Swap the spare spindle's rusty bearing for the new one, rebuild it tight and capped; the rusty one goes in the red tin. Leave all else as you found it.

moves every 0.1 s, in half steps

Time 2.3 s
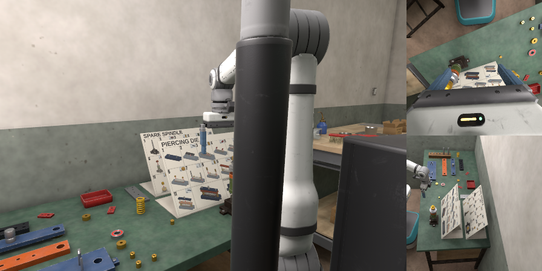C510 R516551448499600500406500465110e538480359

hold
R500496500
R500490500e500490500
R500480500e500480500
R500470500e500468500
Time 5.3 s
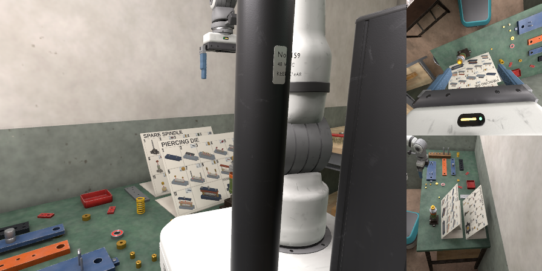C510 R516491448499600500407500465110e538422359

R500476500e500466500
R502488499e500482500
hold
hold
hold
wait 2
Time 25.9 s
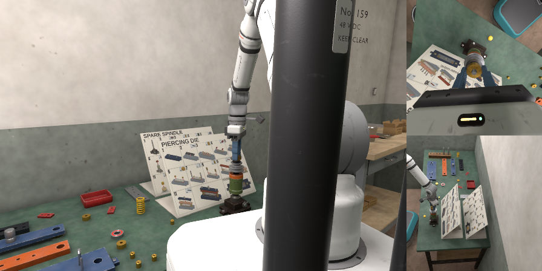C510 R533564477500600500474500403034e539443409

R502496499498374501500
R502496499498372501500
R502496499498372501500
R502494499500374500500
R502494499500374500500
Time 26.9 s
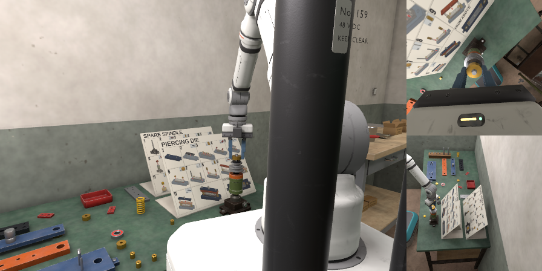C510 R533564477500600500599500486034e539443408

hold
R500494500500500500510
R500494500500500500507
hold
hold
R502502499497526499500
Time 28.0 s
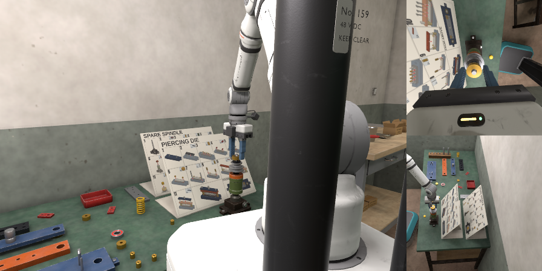C510 R534563477500600500551500414041e539443408

R500500500499626498500
R499500498500628500500
R499500498502628499500
R502500499500626500500
R500500500500626500500
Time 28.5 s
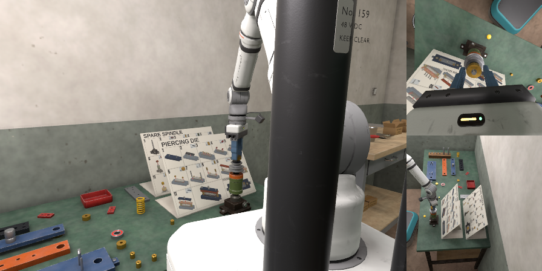C510 R533563477500600500445500417041e539443409

R500500500500626500500
R500500500499626498500
R500500500500628500500
R500500500500628500500
R500500500500626500500
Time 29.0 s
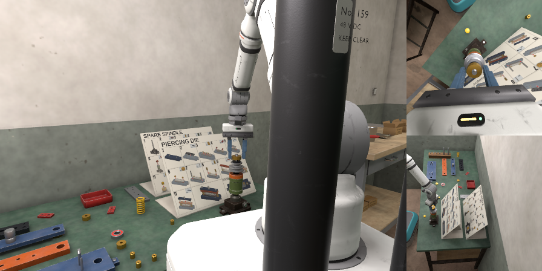C510 R534564477500600500401500514041e539443409

R500500500500626500500
R500500500500626500500
R502500499500628500500
R499500498499628498500
R499500498499626498500
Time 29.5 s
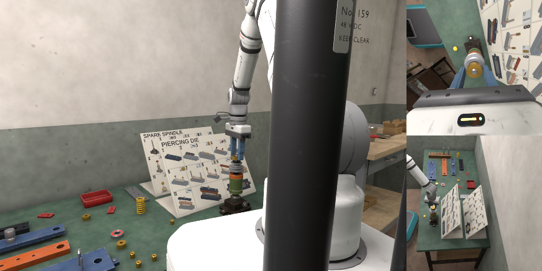C510 R534564477500600500470500595041e539443409

R500500500502626499500
R500500500502626499500
R500500500500626500500
R500500500500626500500
R500500500500628500500
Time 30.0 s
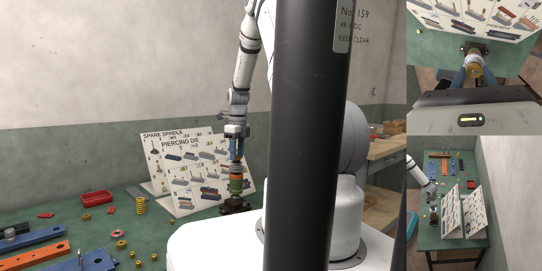C510 R533564477500600500573501569041e539443409

R502498499502600499460
R500498500499552498500
R500500500
R500500500500502500500
R500500500502472499500
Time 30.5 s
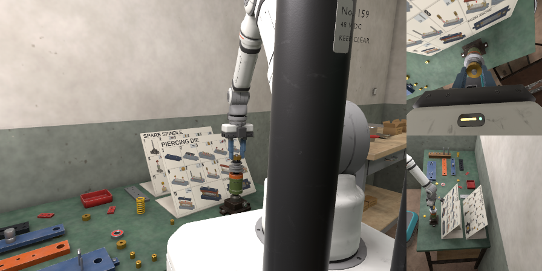C510 R533564477500600500596500529035e539443409

R500500500500424500500
R500500500500388500500
R500500500500376500500
R500498500498374501500
R500498500498372501500
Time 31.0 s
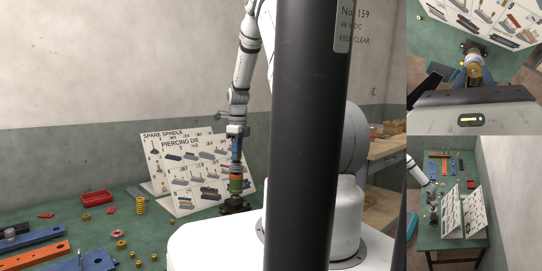C510 R534564477500600500537500593035e539443409

R500498500498372501500
R500498500499374503500
R499498498498374501500
R499498498498374501500
R499498498498372501500
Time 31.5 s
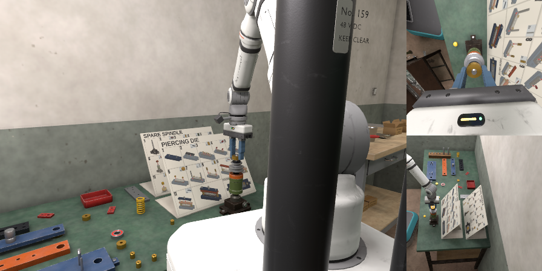C510 R534564478500600501433500574035e539443409

R499498498498372501500
R501498497500374500500
R501498497500374500500
R501498497500372500500
R501498497497372499500
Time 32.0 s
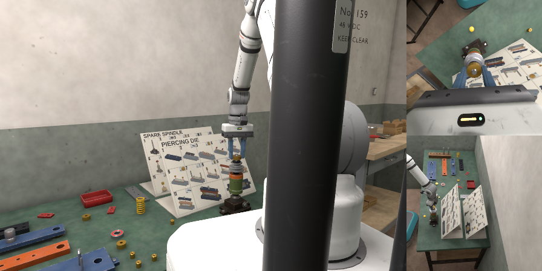C510 R533564478500600500404500471035e539443409

R501496497499374498500
R501496497500374500500
R501496497500374500500
R502496499500372500500
R502496499500372500500
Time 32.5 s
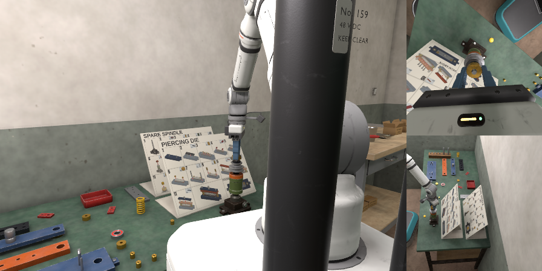C510 R533563477500600500485500401034e539443409

R502496499500374500500
R502496499500374500500
R502496499500372500500
R502496499500372500500
R502496499498374501500
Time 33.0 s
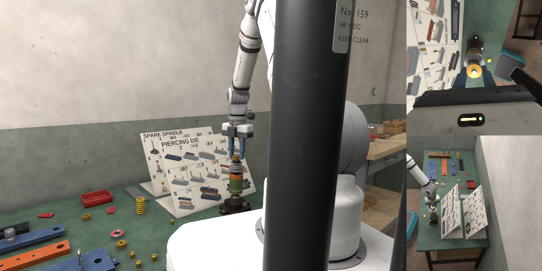C510 R533563477500600500583500444034e539443408

R503496501500400500500
R503496501500448500500
hold
R500496500500498500500
hold
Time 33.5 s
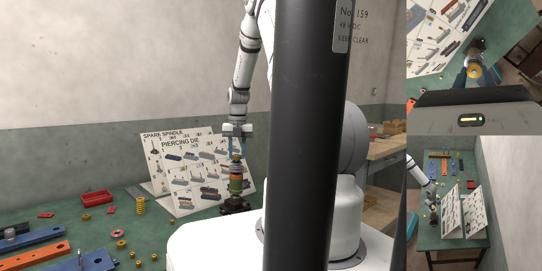C510 R533563477500600500599500486034e539443409

hold
R500496500500500500510
R500496500500500500507
hold
R502496499
hold
